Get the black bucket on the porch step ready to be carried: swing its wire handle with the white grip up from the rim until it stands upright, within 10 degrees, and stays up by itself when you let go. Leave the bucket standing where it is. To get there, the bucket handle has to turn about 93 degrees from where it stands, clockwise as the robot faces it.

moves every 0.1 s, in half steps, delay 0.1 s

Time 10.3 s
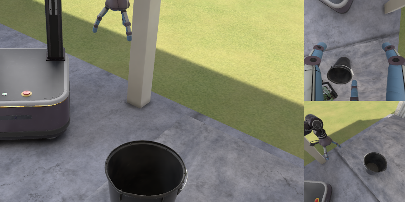C533 R479657614500600500598500518142t500418647i571541647m429541647e457596626

hold
R503500496499496504500
R507500491499488508500
R512498483500478516500
R517498476499470522500
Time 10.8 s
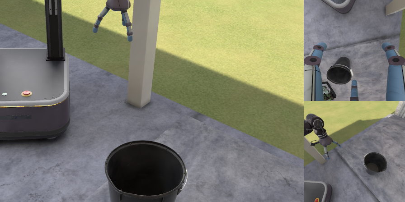C533 R480657613496600500597504524142t500418647i571541647m429541647e461596625

R520494470499464524500
R523492465499462526500
R523490463499462526500
R526488459498462528500
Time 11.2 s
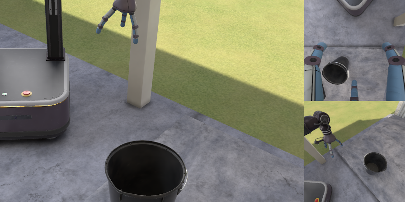C533 R483656607481598497587519545142t500418647i571541647m429541647e473596621

R528486457496462528500
R528484455496462528500
R531482452499462526500
R533480450499462526500
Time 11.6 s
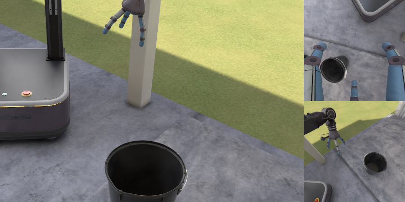C533 R487654600468594490573531561142t500418647i571541647m429541647e483596618

R537480447499462526500
R539478447497462526500
R542476443497462526500
R544474441498462528500
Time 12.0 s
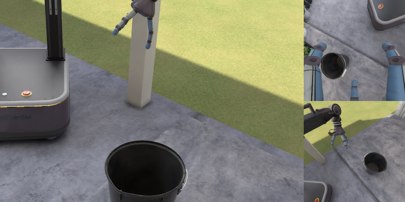C533 R494650589456587479548542577142t500418647i571541647m429541647e498596613

R548472440498462528500
R553472438498462528500
R557470439497462526500
R559470437497462526500
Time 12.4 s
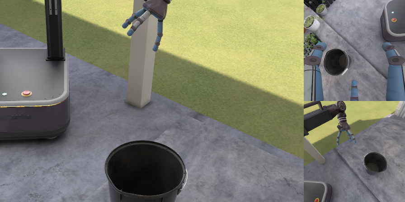C533 R501645579449580469524548584142t500418647i571541647m429541647e508596609

R563470436497462526500
R565468434499462526500
R571468435499462526500
R573468435497462526500
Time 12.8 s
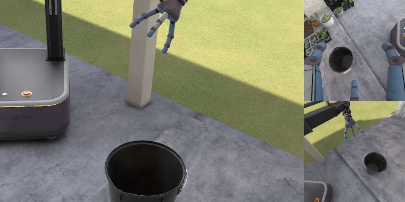C533 R513639566445570455493550586142t500418647i571541647m429541647e525596604

R577468436497462526500
R581468436497462526500
R587468437498462528500
R589468437498462528500
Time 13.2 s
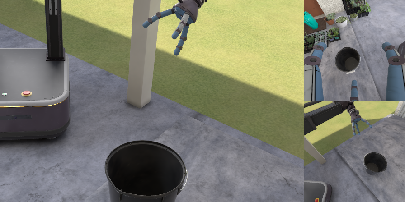C533 R526634555446562443469549582142t500418647i571541647m429541647e534596601

R582472444497466524500
R568478457498472518500
R546484472498480512500
hold
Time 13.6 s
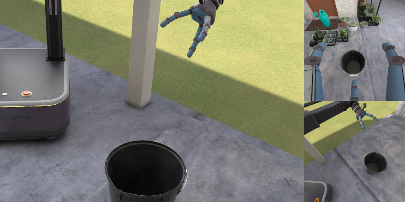C533 R539629545450554432447543573142t500418647i571541647m429541647e546596597

hold
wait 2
R500500500
R500504500
R500510500e500510500
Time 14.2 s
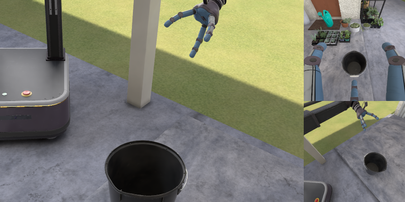C533 R541628544451553431444542571142t500418647i571541647m429541647e548596597

R500518500e500520500
R500526500e500528500
R500536500e500536500
R500544500e500544500
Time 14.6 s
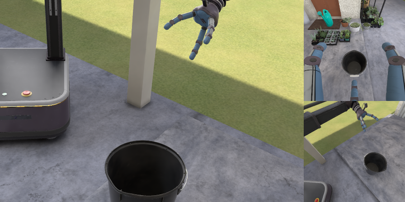C533 R541631544451553431444542571142t500418647i571541647m429541647e548598597

R500550500e500550500
R500558500e498552498
R500564500e498554498
R500566500e499554496
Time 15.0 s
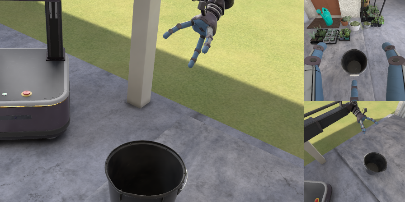C533 R541641544452554431444542572142t500418647i571541647m429541647e548609597

R500564500e498554498
R500562500e498554498
R500562500e498554498
R500560500e500554500
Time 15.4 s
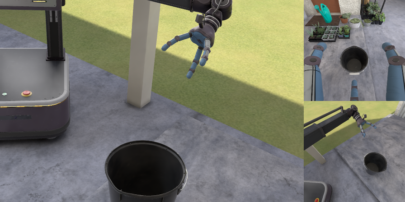C533 R541650544452555431445542572142t500418647i571541647m429541647e548617597

R500560500e500554500
R500558500e500554500
R500558500e500554500
R500560500e500554500
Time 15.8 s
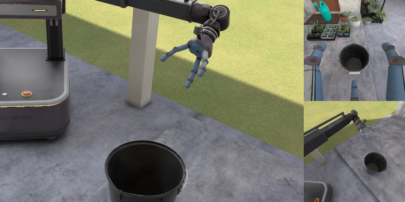C533 R541660544452555431445542572142t500418647i571541647m429541647e548627597

R500560500e498554500
R500562500e498554498
R498562500e498554498
R498562500e498554498
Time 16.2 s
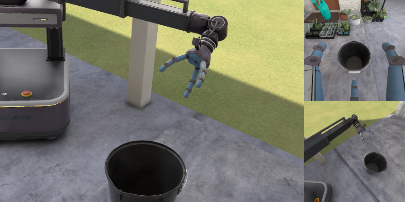C533 R541670544452555431445542572142t500418647i571541647m429541647e548637597

R500558500e500554500
R500560500e500554500
R500560500e500554500
R500562500e500554500
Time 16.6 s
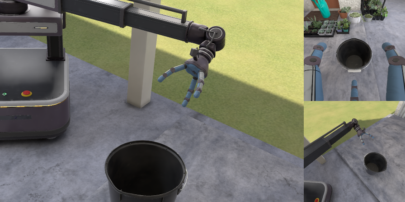C533 R541681544452555431445542572142t500418647i571541647m429541647e548649597

R500560500e500554498
R500560500e500554500
R500560500e500554500
R500560500e500554500
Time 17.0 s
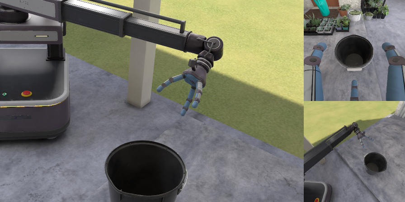C533 R541692544452555431445542572142t500418647i571541647m429541647e548659597

R500560500e500554500
R500562500e500554500
R500562500e500554498
R500560500e500554500
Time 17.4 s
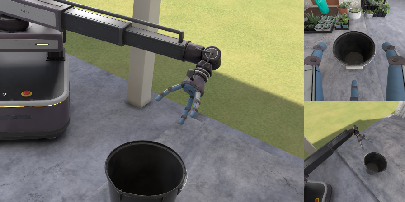C533 R541702544452555431445542572142t500418647i571541647m429541647e548669597

R500558500e500554500
R500560500e500554500
R500560500e500554500
R500560500e500554500
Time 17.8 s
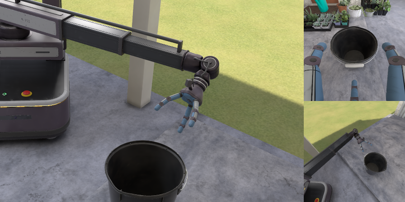C533 R541711544452555431445542572142t500418647i571541647m429541647e548679597

R500558500e500554500
R500552500e502554502
R500546500e502552502
R500536500e502542502
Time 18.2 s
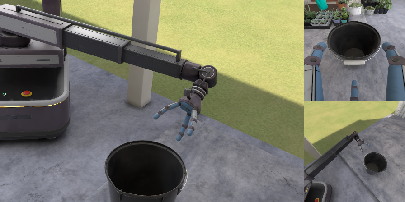C533 R541720544452554431445542572142t500418647i571541647m429541647e548687597

R500526500e500530500
R500516500e500518500
Re500510500
R500504500
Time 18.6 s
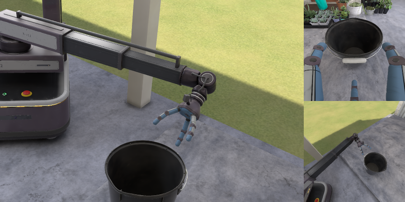C533 R541725544451553431444542571142t500418647i571541647m429541647e548693597

hold
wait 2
R491504489502500498500
R483510476504500499500
R471514458506500497500
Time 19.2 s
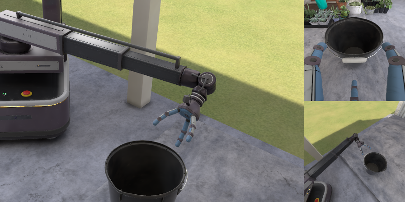C533 R540726543452554431445542572142t500418647i571541647m429541647e547693595

R465516447507498495500
R463512445
R466504449
R475490462496500503500
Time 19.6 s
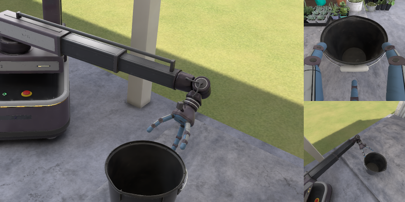C533 R535729536453557433445541573142t500418647i571541647m429541647e542693589

R485476478489500507500
R498462498482500512500
R509450511478500515500
R513438520471500518500
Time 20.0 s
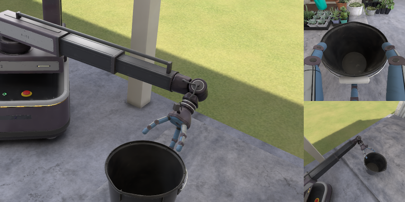C533 R532725531452552430444543571142t500418647i571541647m428541646e539693586

R513428522469500520500
R512422518467500522500
R509418511467500524500
R503420504467500522500m502499501
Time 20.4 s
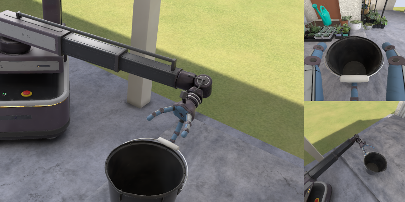C533 R534713534447533422438547562142t500418647i571541647m428542646e544693593

R497422496469500520500
R491428489471500518500
R486432482471500518500
R481438473474500517500
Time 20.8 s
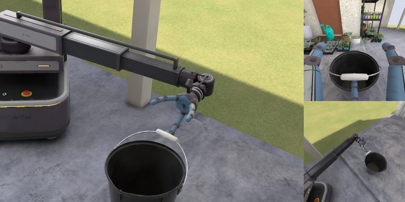C533 R534699534444511418432550553142t500418647i571541647m429541647e546693595

R478444467476500515500
R475450460480500513500
R473456458484500512500
R472464456487500510500
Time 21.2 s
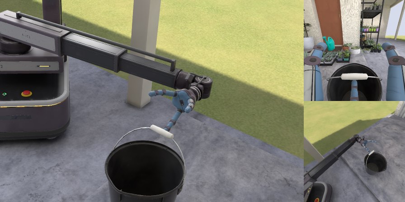C533 R530688528444491418426550545142t500418647i571541647m429541647e541693588

R471470458489500509500
R473478460491500505500
R477482465494500503500m501500500
R480488469496500501500m500500499
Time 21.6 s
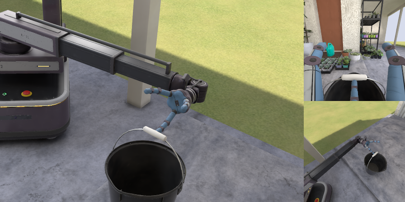C533 R525683521444484419424549543142t500418647i571541647m429541647e538693583

R483492476498500502500m499500500
R486494482m499500500
R490496487
R495498491500500500500
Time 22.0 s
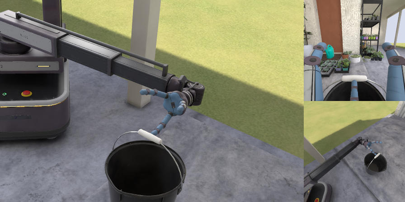C533 R522682517444481419423549542142t500418647i571541647m429541647e535693579

hold
hold
hold
R508500513
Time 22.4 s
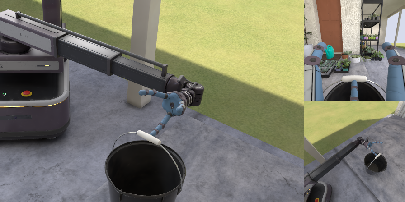C533 R521682516444482419424549542142t500418647i571541647m429541647e534693578

R517500526
R534500551
R544500566
R555500584
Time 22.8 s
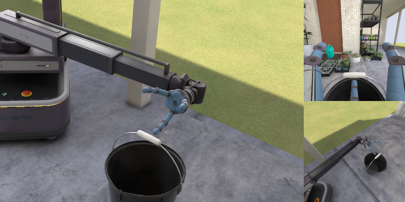C533 R525682521444482419424549542142t500418647i571541647m429541647e537693581

R559500589
R557500586
R548500575
R532500549
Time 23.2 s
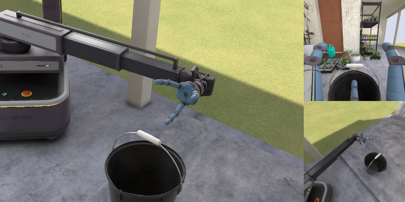C533 R535682536444482419423549541142t500418647i571541647m429541647e546693594

hold
hold
R500500500
hold
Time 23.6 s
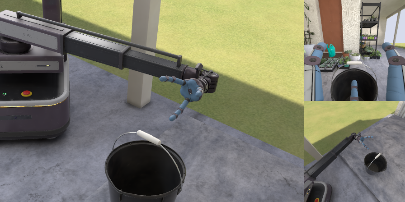C533 R538682540444482419423549542142t500418647i571541647m429541647e550693600

hold
hold
hold
hold
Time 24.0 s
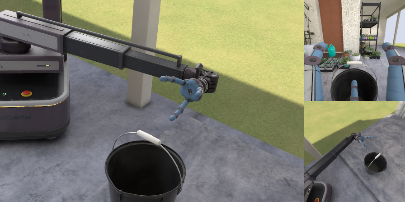C533 R538682540444481419423549542142t500418647i571541647m429541647e550693600

hold
hold
hold
hold
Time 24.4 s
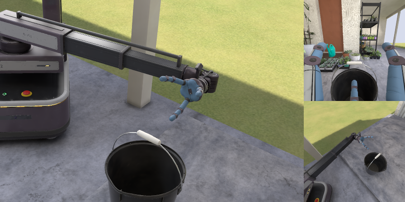C533 R538682540444481419423549542142t500418647i571541647m429541647e550693600

done
